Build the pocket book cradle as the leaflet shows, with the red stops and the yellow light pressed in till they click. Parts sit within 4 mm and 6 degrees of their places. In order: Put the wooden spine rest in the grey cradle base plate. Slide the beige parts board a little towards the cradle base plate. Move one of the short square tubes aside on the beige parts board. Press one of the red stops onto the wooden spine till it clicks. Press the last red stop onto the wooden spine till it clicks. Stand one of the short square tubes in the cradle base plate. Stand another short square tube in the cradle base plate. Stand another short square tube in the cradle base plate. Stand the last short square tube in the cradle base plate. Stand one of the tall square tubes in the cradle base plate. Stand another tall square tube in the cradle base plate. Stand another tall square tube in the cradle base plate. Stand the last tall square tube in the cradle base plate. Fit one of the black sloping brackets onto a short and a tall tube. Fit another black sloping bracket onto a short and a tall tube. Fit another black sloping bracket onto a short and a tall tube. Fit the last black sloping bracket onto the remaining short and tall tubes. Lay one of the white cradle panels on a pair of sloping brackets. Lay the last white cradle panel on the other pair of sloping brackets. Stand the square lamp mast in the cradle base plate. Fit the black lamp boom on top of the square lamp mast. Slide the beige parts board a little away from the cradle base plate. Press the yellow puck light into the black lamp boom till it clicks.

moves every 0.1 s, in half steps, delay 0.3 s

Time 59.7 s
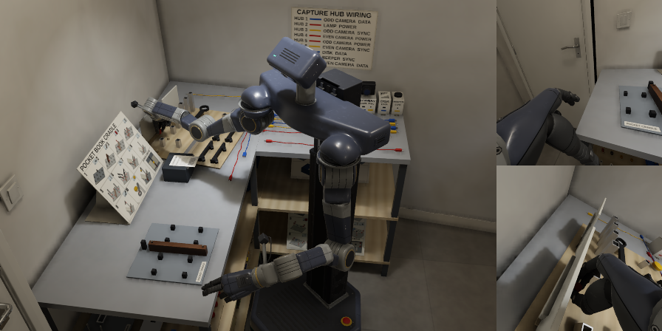C536 R376798736480598507533500594010t515535623i523560625m506559624r490541557l478541552e441752660 L466784483455580538586528543096t515512623i523394624m506394625r490460566l479461560e559792518

R514462416503484507500
R516470403503482507500
R518476395503480507500
R518476393504480509500
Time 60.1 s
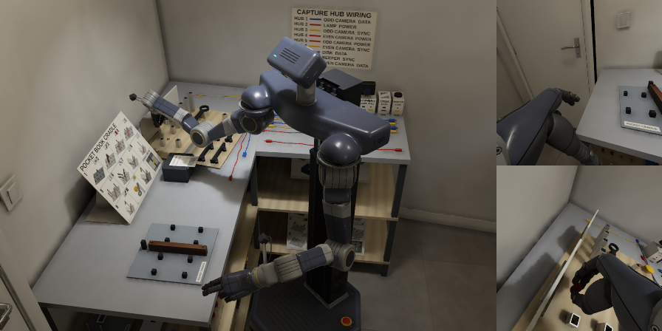C536 R376785729477597507529500596010t515535623i523560625m506559624r490542556l478542551e442759655 L466784483455580538586528543096t515512623i523394624m506394625r490460566l479461560e559792518

R518476393504480509500
R518476393503480507500
R518476393503480507500
R518478393503480507500
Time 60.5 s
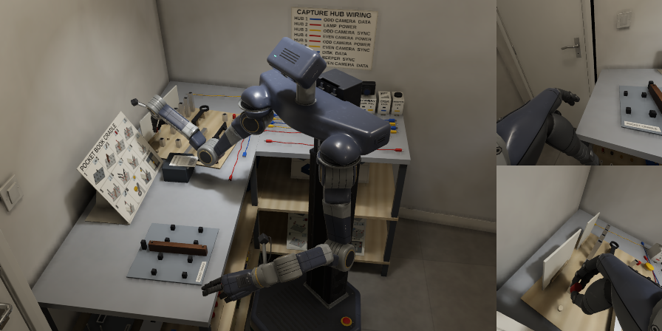C536 R379779707470595507516498599010t515535623i523560625m506559624r490542556l478542551e449773644 L466784483455581538586528543096t515512623i523394624m506394625r490460566l479461560e559792518

R516480393503478507500e533526471
R516482393503478507500e530522476
R516486391503480506500
R516488391503480504500
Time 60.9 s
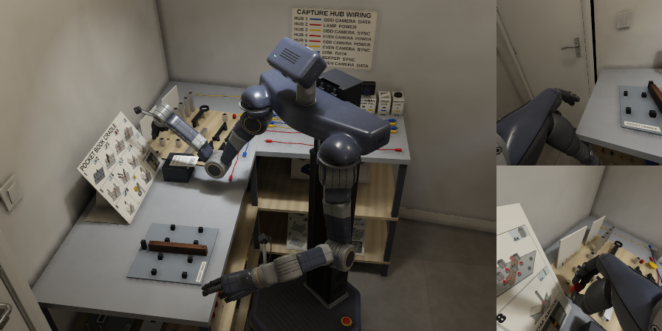C536 R382774683463593506501495600010t515535623i523560625m506559624r490542556l478542551e456781634 L466784483455580538586528543096t515512623i523394624m506394625r490460566l479461560e559792518

R516492391502478502500
R516496391502478500500
R516498393502480500500
R516500393502480500500
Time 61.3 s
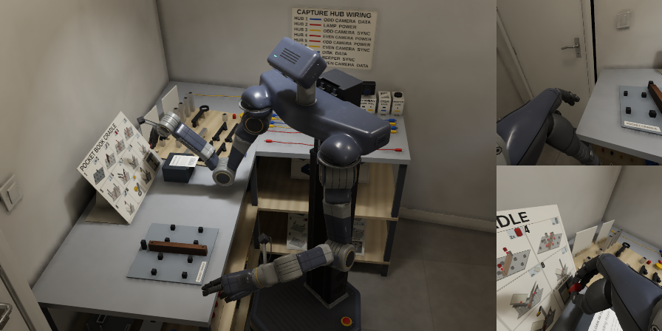C536 R385771660458591502486491599010t515535623i523560625m506559624r490542556l478542551e462785628 L466784483455580538586528543096t515512623i523394624m506394625r490460566l479461560e559792518

R516504393502480498500
R516508393499480496500
R514510395499478494500e497498484
R514512395501478494500e493496485
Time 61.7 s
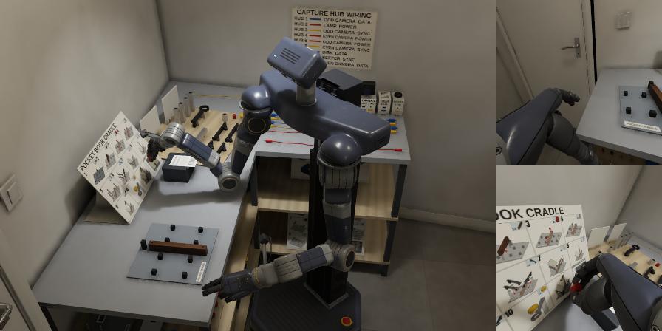C536 R388770636458591498471489595010t515535623i523560625m506559624r490542556l478542551e466787623 L466784483455580538586528543096t515512623i523394624m506394625r490460566l479461560e559792518

R514516395500480492500 L502498502
R514520395500480492500
R512522396500480490500
R512522396500480490500
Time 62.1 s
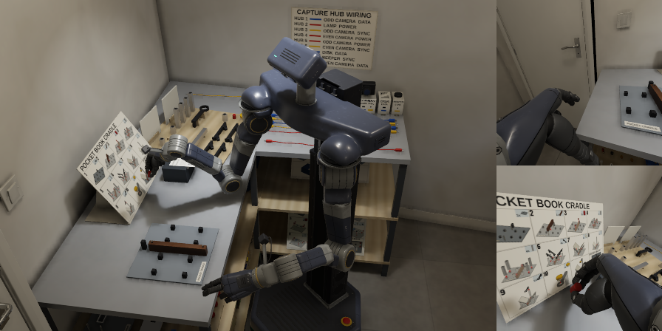C536 R390772615462592493458490590010t515535623i523560625m506559624r490542556l478542551e466787619 L466784482455580538586528543096t515512623i523394624m506394625r490460566l479461560e559792518

R513522398500480490500
R515524397502480489500
R515524397502480489500
R515524397500480490500
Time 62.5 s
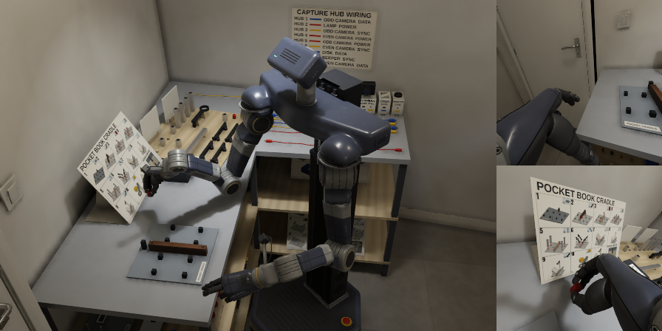C536 R393778589470595488443493582010t515535623i523560625m506559624r490542556l478542551e464786613 L466784482455580538586528543096t515512623i523394624m506394625r490460566l479461560e559792518

R513524400498480490500
R512524404500480490500e483478465
R509532429500486492500
R506544466499492496500
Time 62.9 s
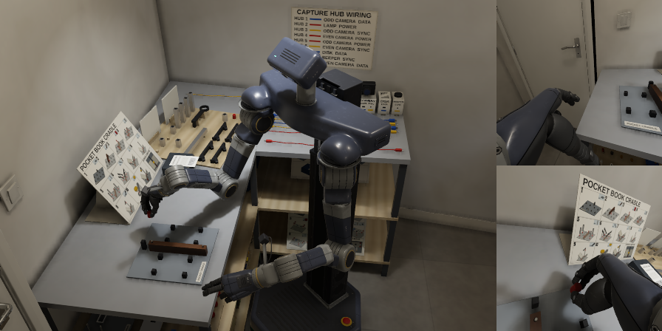C536 R396784566480597486431496572010t515535623i523560625m506559624r490542556l478542551e461783604 L466784482455580538586528543096t515512623i523394624m506394625r490460566l479461560e559792518

R502538491
R500516502
hold
hold
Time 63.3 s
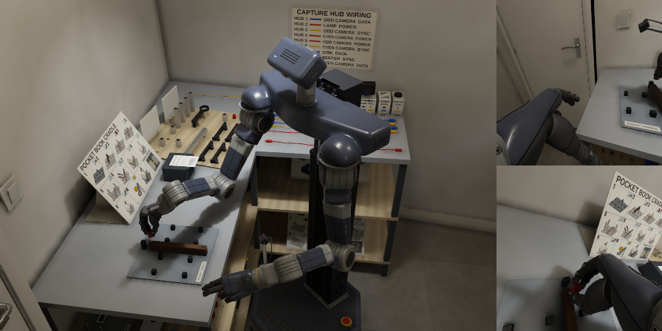C536 R398791550487598485424500565010t515535623i523560625m506559624r490542556l478542551e460780599 L466784482455580539586528543096t515512623i523394624m506394625r490460566l479461560e559792518

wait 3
R501498504
hold
hold
R500500502
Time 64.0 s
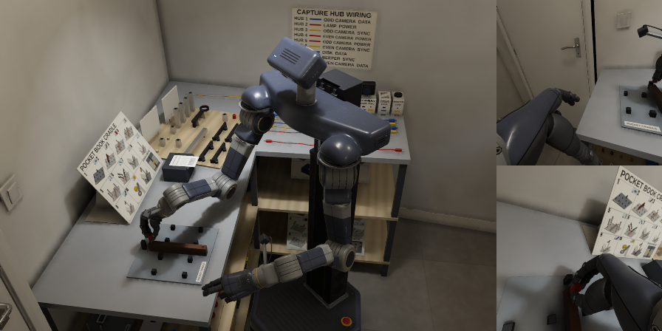C536 R398793550487598484423501564010t515535623i523560625m506559624r490542556l478542551e461781600 L466784482455580539586528543096t515512623i523394624m506394625r490460566l479461560e559792518

hold
R500502502502500500500
R500504502
R502502500502500500500
R502502500504500499500
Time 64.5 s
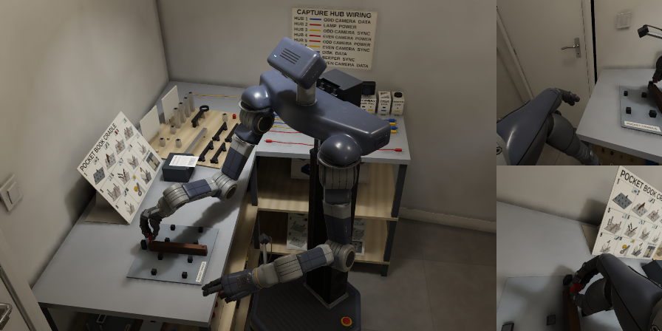C536 R398794550487598484424500564010t515535623i523560625m506559624r490542556l478542551e461781600 L466784482455580539586528543096t515512623i523394624m506394625r490460566l479461560e559792518

R500502502
R500506502502500500500
R500508502
R502508502
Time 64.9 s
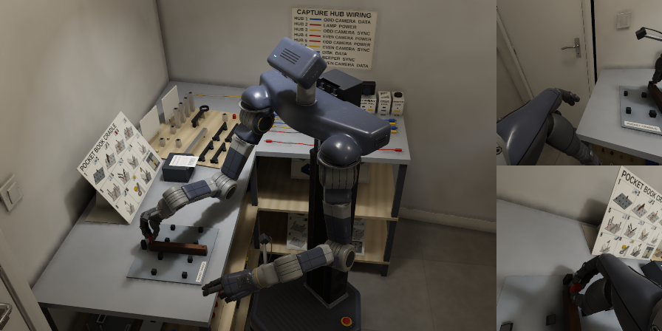C536 R398794550488598487423499564010t515535623i523560625m506559624r490542556l478542551e460781600 L466784482455580539586528543096t515512623i523394624m506394625r490460566l479461560e559792518

R502508502t500514495i499492498r500501500
R500512502
R500510502
R500508502
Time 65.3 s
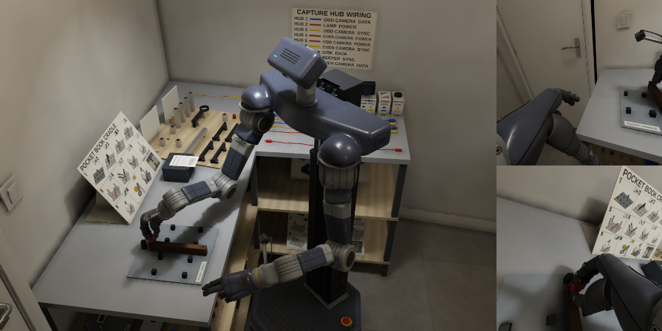C536 R398796550488598487424499564009t515535623i523560625m506559624r490542556l478542551e461781600 L466784482455580539586528543096t515512623i523394624m506394625r490460566l479461560e559792518

R501512504
R501514504
R500518502
R500520502
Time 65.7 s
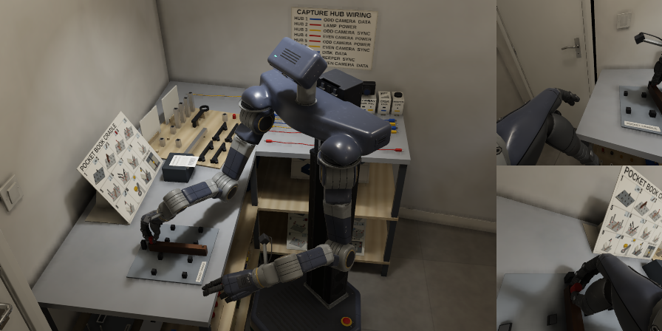C536 R398797550487598487423499564009t514535623i524559625m506559624r490543556l478542551e461781600 L466784482455580539586528543096t515512623i523394624m506394625r490460566l479461560e559792518

R501524504
R501524504
Rt503516494
R501516504
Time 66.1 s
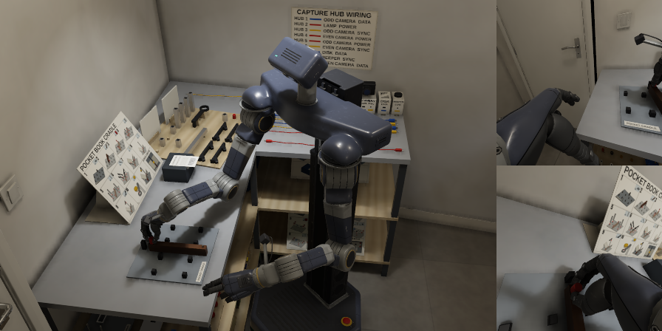C536 R398798550487598487423498564009t514534623i524559625m505558624r490543556l478542551e462782600 L467784482455580539586528543096t515512623i523394624m506394625r490460566l479461560e559792518

R501512504
R500506502
R500502502
R501498504
hold
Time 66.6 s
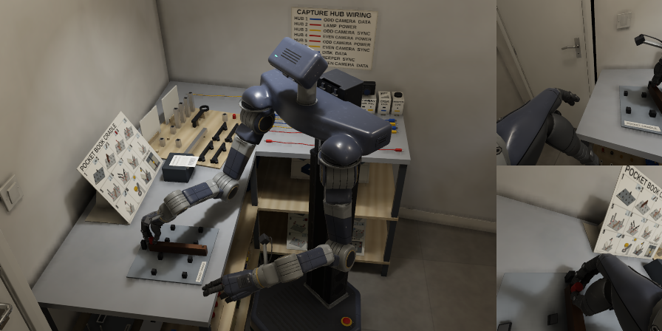C536 R398799550487598487423499564009t514534623i524559625m505558624r490543556l478542551e462782600 L466784482455580539586528543096t515512623i523394624m506394625r490460566l479461560e559792518

hold
Rt501512497i499495498m500495498
Rt500504499i500498499m500498499
Rt500499500i500501500m500501500
Rt500498500i500502500m500502500
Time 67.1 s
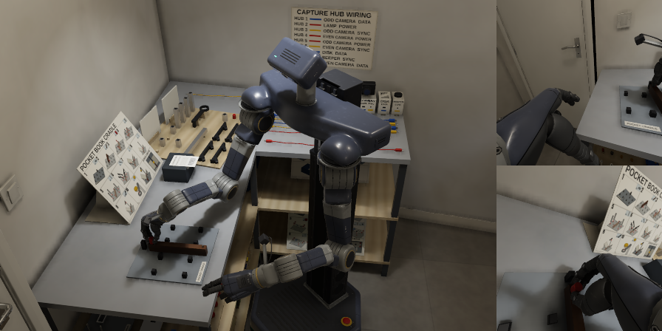C536 R398798550488598487423499564010t514534623i524559625m505558624r490543556l478542551e462782600 L466784482455580539586528543096t515512623i523394624m506394625r490460566l479461560e559792518

Rt500497500i500503500m500504500
Rt500496500i500504500m500505500
Rt500495500i500505500m500506500r500500503l501498503
R500498500t501496501m501505501r500499504l501497504
R500494500i500503500r500498507l500499504
R500474502l500499502
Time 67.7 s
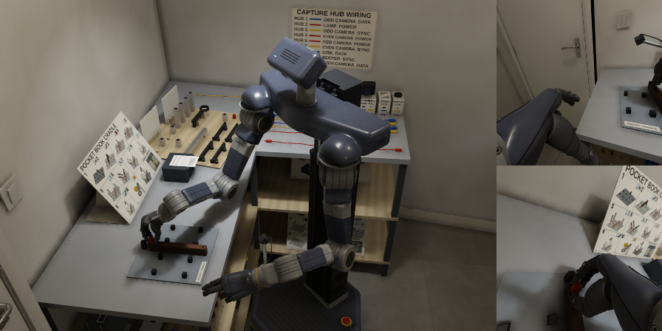C536 R398799551488598487424499564019t514529623i524564625m505563624r490543556l478542551e462782600 L466784482455580539586528543096t515512623i523394624m506394625r490460566l479461560e559792518

R501454506t500496500i500505500m500504500r500500503l500500502
R505444524500500502500r500500502
R508444549502504502500t500497500m500503500r500500502l501500502
R509458578503506504500
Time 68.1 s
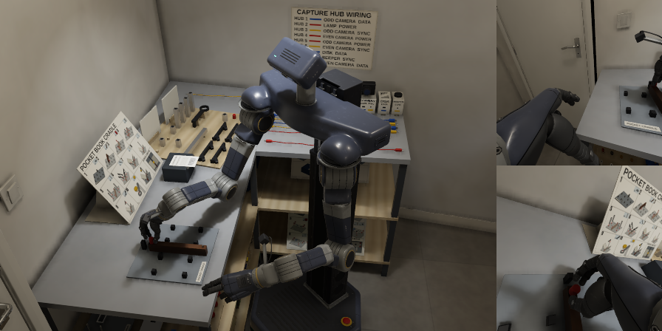C536 R397795551488598487423499564026t515526624i524567625m506567625r490541563l478540555e461781600 L466784482455580539586528543096t515512623i523394624m506394625r490460566l479461560e559792518

R508474596503508506500r500500502l500500502
R510482604505508505500r500499501l500500502
R510482606505508505500
R512482606505510505500
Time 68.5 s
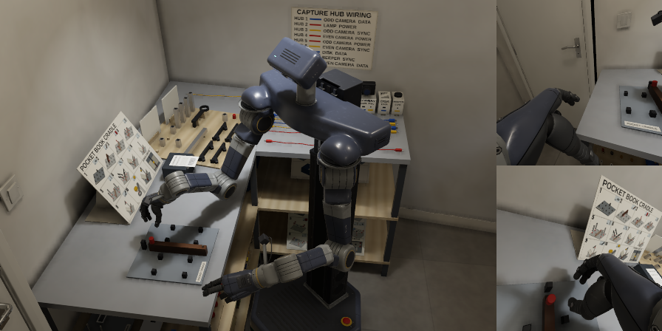C536 R399785563485598489425496567033t515523624i524571625m506571625r490541565l479540557e460781602 L466784482455580539586528543096t515512623i523394624m506394625r490460566l479461560e559792518

R512482606505510505500
R510480604505508505500
R510480604505508503500
R510482604505510503500
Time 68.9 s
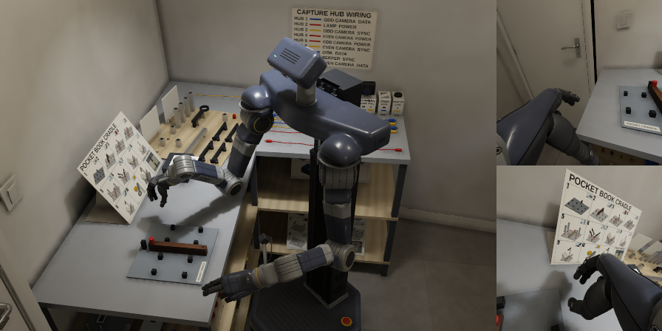C536 R401781586481598493430491571033t515523624i524571625m506571625r490540566l478540559e466787612 L466784483455580539586528543096t515512623i523394624m506394625r490460566l479461560e559792518

R510482606503510506500
R512482606503508507500
R512482606505508505500
R512482604505510503500
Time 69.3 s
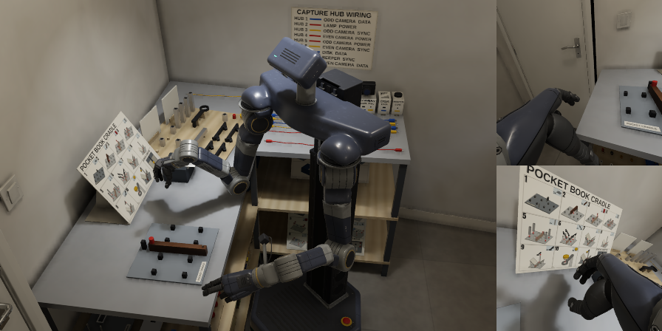C536 R403777609478597497435488575033t515523624i524571625m506571625r490540566l478540559e472790619 L466784483455580539586528543096t515512623i523394624m506394625r490460566l479461560e559792518

R514484603505510503500
R516486605505508505500
R521490606503508504500
R522492604502510502500
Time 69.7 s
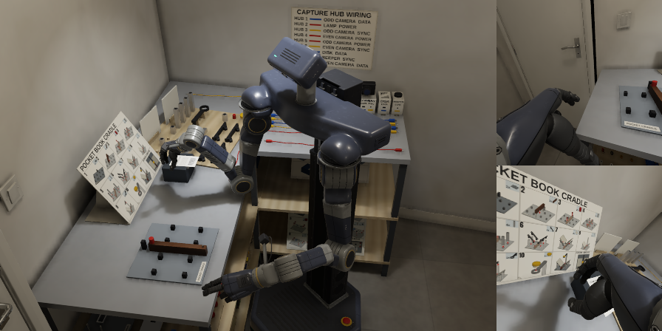C536 R406773632474597501441483579033t515523624i524571625m506571625r490540566l478540559e477791623 L466784483455580539586528543096t515512623i523394624m506394625r490460566l479461560e559792518

R524492603502510502500
R524494603502510502500
R526496605502510502500
R530500604502510500500
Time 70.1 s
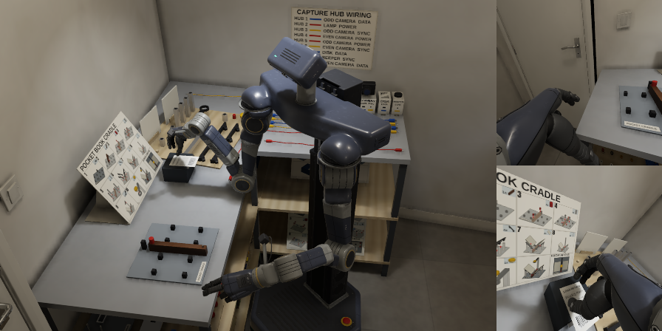C536 R410771655473596505446481582033t515523624i524571625m506571625r490540566l478540559e480792626 L466784483455580539586528543096t515512623i523394624m506394625r490460566l479461560e559792518

R534502601500510498500
R534504601500510498500
R536506601500510498500
R539508598499510496500
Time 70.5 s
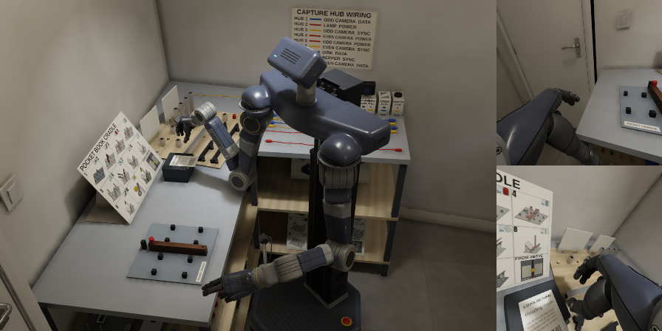C536 R416771677474596507452480586033t515523624i524571625m506571625r490540566l478540559e479792629 L466784483455580539586528543096t515512623i523394624m506394625r490460566l479461560e559792518

R541510598499510496500e491490536
R541512598499510496500
R545514597499510494500
R547516595499510494500
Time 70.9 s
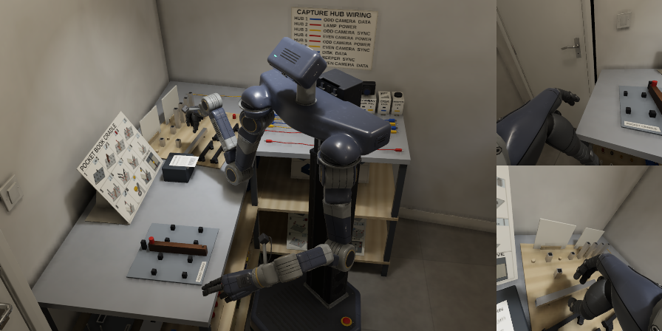C536 R423772696476597507457483589033t515523624i524571625m506571625r490540566l478540559e475790635 L466784483455580539586528543096t515512623i523394624m506394625r490460566l479461560e559792518

R547520593498510492500
R548520592497510493500
R550520592497510493500
R552522590498510492500
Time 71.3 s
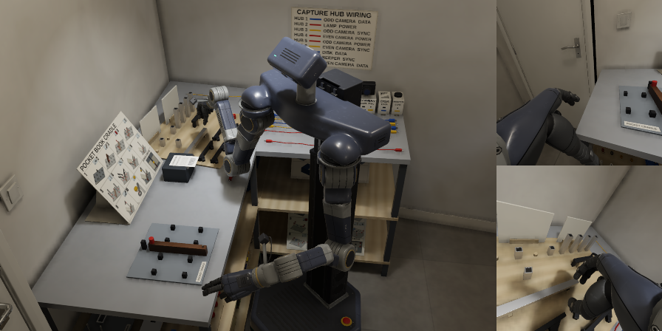C536 R434776720482598507464486592033t515523624i524571625m506571625r490540566l478540559e473787643 L466784483455580538586528543096t515512623i523394624m506394625r490460566l479461560e559792518

R552524590498510492500
R550522592497510493500e489468549
R550522592497510493500e485462550
R550522590498510490500e481456550
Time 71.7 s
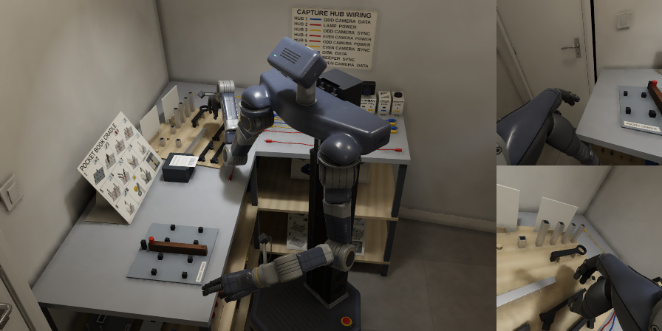C536 R445781740488599505469491595033t515523624i524571625m506571625r490540566l478540559e471782653 L466784483455580538586528543096t515512623i523394624m506394625r490460566l479461560e559792518

R552522592498510490500e482450552
R550522592498510492500e480440555
R547524585498508492500e492440554
R535530563498506492500
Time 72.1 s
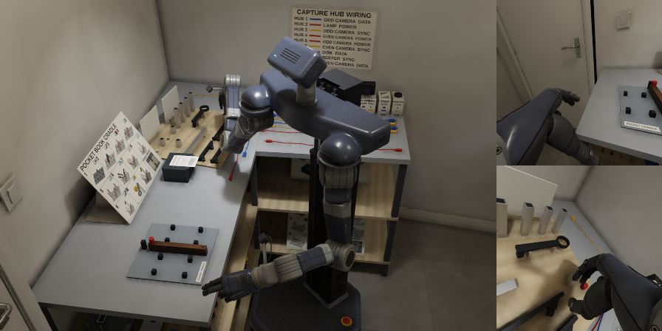C536 R455786757494600502475496597033t515523624i524571625m506571625r490540566l478540559e469774665 L466784483455580538586528543096t515512623i523394624m506394625r490460566l479461560e559792518

R524532540499506496500
R512522518
hold
hold
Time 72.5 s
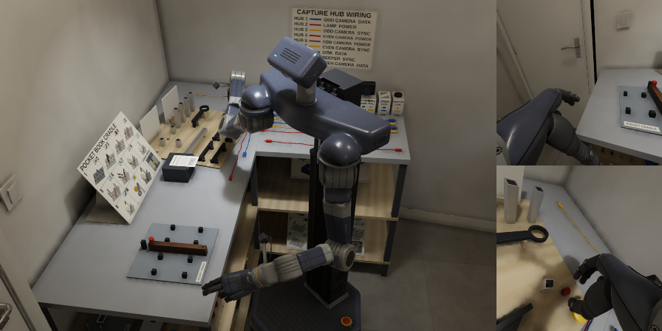C536 R466793776499600499481501598033t515523624i524571625m506571625r490540566l478540559e468762676 L466784483455580538586528543096t515512623i523394624m506394625r490460566l479461560e559792518

hold
hold
hold
hold
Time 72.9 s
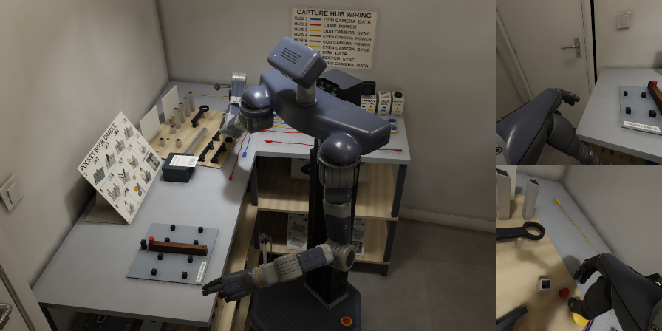C536 R466795777500600500482500598033t515523624i524571625m506571625r490540566l478540559e469761677 L466784483455580538586528543096t515512623i523394624m506394625r490460566l479461560e559792518

hold
R504498497
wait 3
R500518498e491502494
R495538497502500498500e486504489
R495540495e492508489
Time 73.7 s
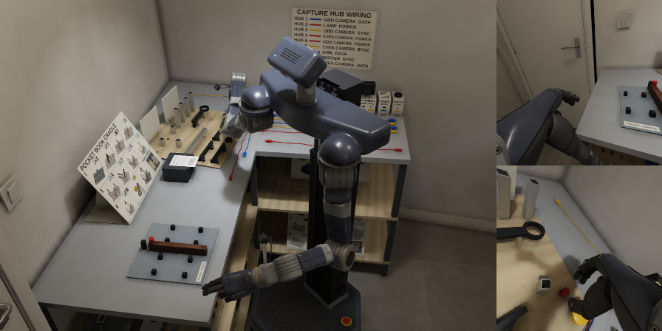C536 R467795777500600500482500598033t515523624i524571625m506571625r490540566l478540559e469762677 L466784483455580538586528543096t515512623i523394624m506394625r490460566l479461560e559792518

R500532498
R502528498
R504522497
R504512499
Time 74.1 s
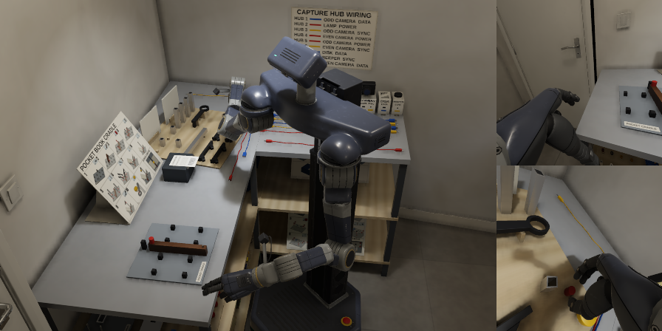C536 R466801777501600500482500598033t515523624i524571625m506571625r490540566l478540559e467762675 L466784483455580538586528543096t515512623i523394624m506394625r490460566l479461560e559792518

R502504500
hold
Rt500504500i500497500m500497500
Rt500512500i500489500m500489500
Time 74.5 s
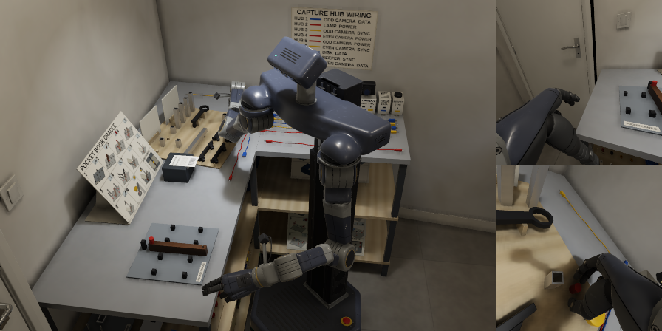C536 R466806776501600500482500598033t515523624i524571625m506571625r490540566l478540559e468764675 L466784483455580538586528543096t515512623i523394624m506394625r490460566l479461560e559792518

Rm500489500
Rt500510500i499490500m500490500
Rt501504499i499499500m500498500
Rt501510497i499497499m500496498r500500498l501500498
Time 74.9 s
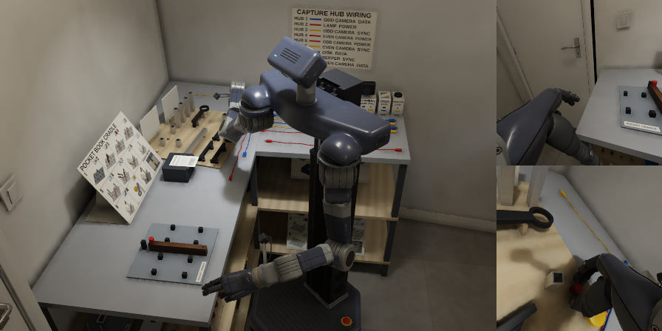C536 R465806776501600500482500598020t515529624i524565625m506564625r490540566l478540559e468764675 L466784483455580538586528543096t515512623i523394624m506394625r490460566l479461560e559792518

Rt502516493i499495497m499494496r500500497
Rt501515494i499493497m499493496r500500497l501500497
R502496500t501515494i499491497m499491496r500500497
R502486500t501514496r500500497l501500498
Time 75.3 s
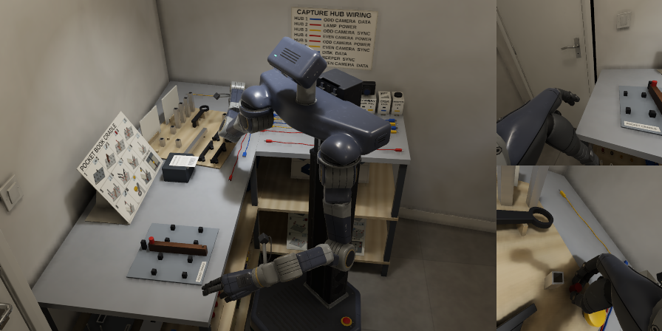C536 R465806776501600500482500598011t515535624i524561625m506560625r490540565l479540558e468764675 L466784483455580538586528543096t515512623i523394624m506394625r490460566l479461560e559792518

R502474500r500500497l500500498
R502464500t500511497i499494499m500494498r500500497l500500498
R502462500l500500498
R502476500r500501497l500501498
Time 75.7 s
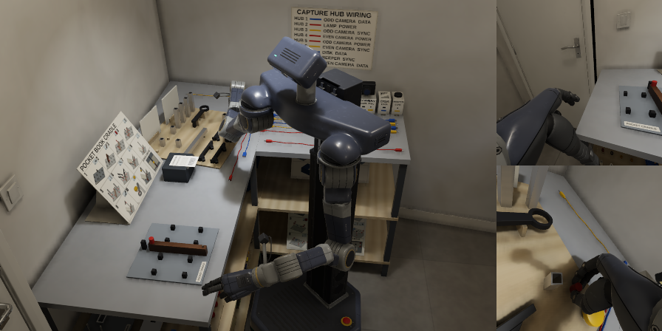C536 R466804776501600500482500598009t515535624i524560624m505559624r490540561l479540555e468764675 L466784483455580538586528543096t515512623i523394624m506394625r490460566l479461560e559792518

Rl500501498
hold
hold
R502462498r500501499l500501499
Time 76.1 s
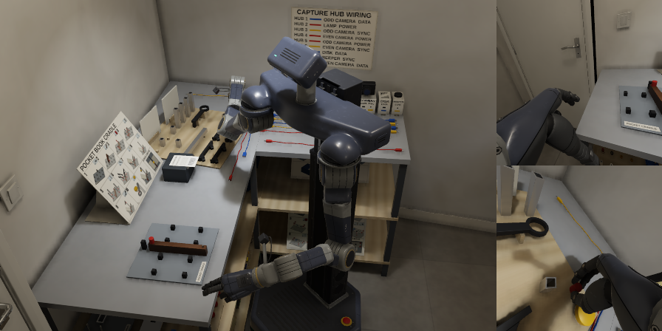C536 R465799776501600501482500598010t515535624i524560625m506560625r490540558l479540553e467762676 L466784483455580538586528543096t515512623i523394624m506394625r490460566l479461560e559792518

R495428493500498500500
R466430474500494500500t501513496i498494498r500502499
R438452453500488498500m500493497
R422472442500486498500t502515495i498493497
R417484439500486498500t502516494i499492497m500492496
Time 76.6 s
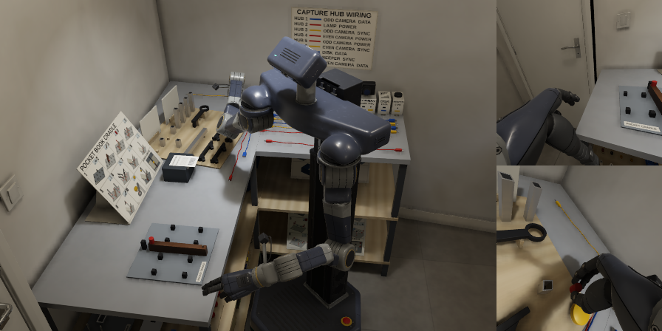C536 R465791776501600501482499598010t514535624i524560625m506560625r490541557l478541551e466760676 L466784483455580538586528543096t515512623i523394624m506394625r490460566l479461560e559792518

R414488437502484498500t502517494i499491497m500491496r499501500
R414488437502484498500
R414488435500484498500
R414488437500484498500
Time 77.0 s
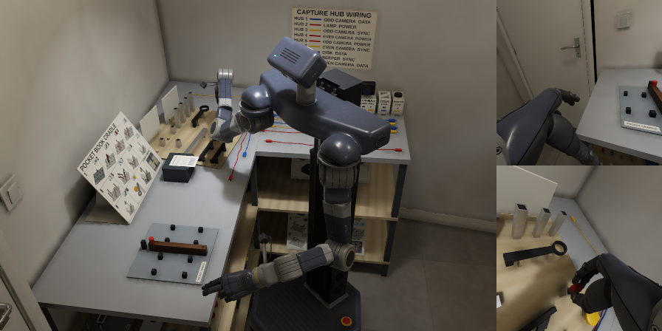C536 R449784765502600501472500596010t514535624i523560625m506559625r490542556l478542551e458763669 L466784483455580538586528543096t515512623i523394624m506394625r490460566l479461560e559792518

R416488435500484498500
R418488432500484498500
R421488430500484500500e474504458
R425488427500484500500
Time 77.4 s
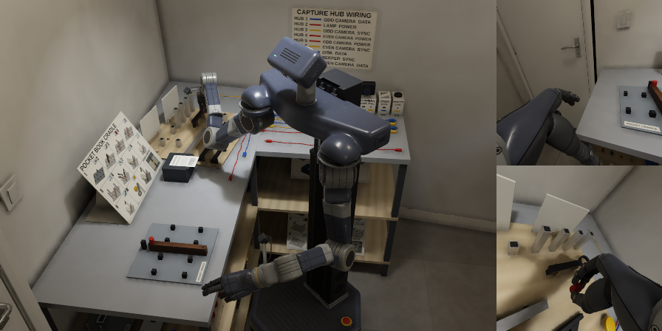C536 R429782751504600503461499592009t515535624i524560625m506559625r490543556l478542551e452766660 L466784483455580538586528543096t515512623i523394624m506394625r490460566l479461560e559792518

R429490420500484498500
R435490415502482498500
R440490412502482500500
R446492409500482500500
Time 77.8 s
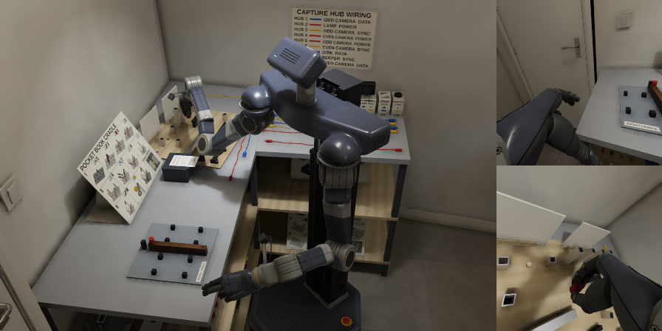C536 R411780736505600504450499587009t515535624i524560625m506559625r490543556l478542551e447767651 L466784483455580538586528543096t515512623i523394624m506394625r490460566l479461560e559792518

R451492406500482500500
R457494402500482500500
R464494399500482500500
R470494396498482500500
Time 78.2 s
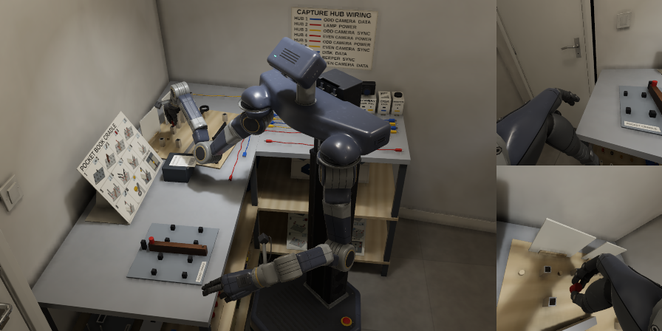C536 R398778720505600506440499580009t515535624i524560625m506559625r490543556l478542551e445770641 L466784483455580538586528543096t515512623i523394624m506394625r490460566l479461560e559792518

R476496397498482500500
R482498396500482502500
R487498392500482502500
R491498392498482500500
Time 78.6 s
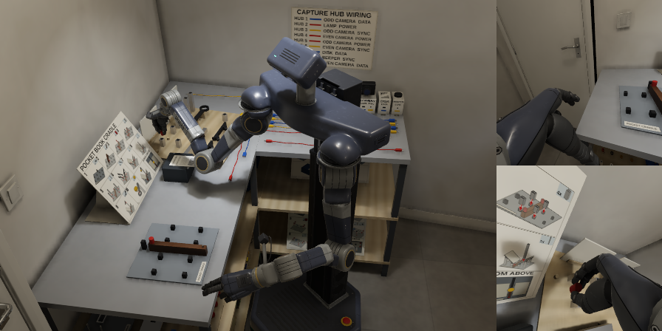C536 R388777695505600507429499570009t515535624i524560625m506559625r490543556l478542551e446774631 L466784483455580538586528543096t515512623i523394624m506394625r490460566l479461560e559792518

R491498392498482500500
R493498400500484502500
R498498437500490500500
hold
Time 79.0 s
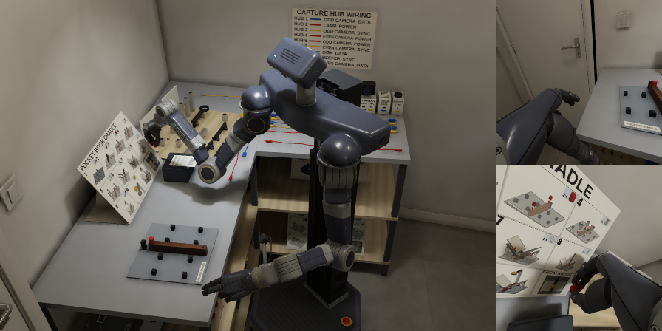C536 R384777672503600507420498560009t515535624i524560625m506559625r490543556l478542551e450778622 L466784483455580538586528543096t515512623i523394624m506394625r490460566l479461560e559792518

hold
R501500504498500500500
hold
R501498494500498500500
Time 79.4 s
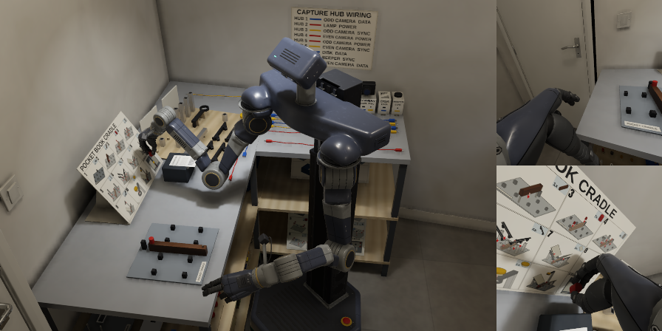C536 R382777658502600508415497553009t515535624i524560625m506559625r490543556l478542551e453780617 L466784482455580538586528543096t515512623i523394624m506394625r490460566l479461560e559792518

R499498455500492502500
R495498413500486502500
R493498391500484502500
R495498391500482500500
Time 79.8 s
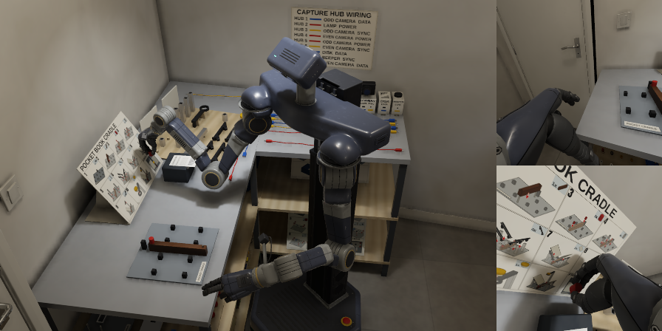C536 R382777658502600507415498553009t515535624i524560625m506559625r490543556l478542551e453780617 L466784483455580538586528543096t515512623i523394624m506394625r490460566l479461560e559792518

R501500392500480500500
R508500393498480502500
R514502393498482502500
R523504396498480500500
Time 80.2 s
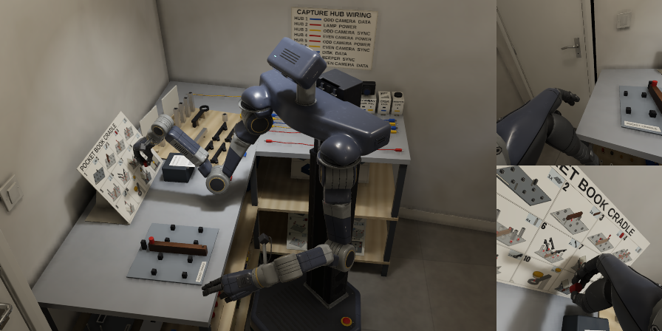C536 R380777636500600508410496542009t515535624i524560625m506559625r490543556l478542551e457782612 L466784482455580538586528543096t515512623i523394624m506394625r490460566l479461560e559792518

R531504398498480500500
R537504399498478500500
R546506403498478500500
R554506408496478499500
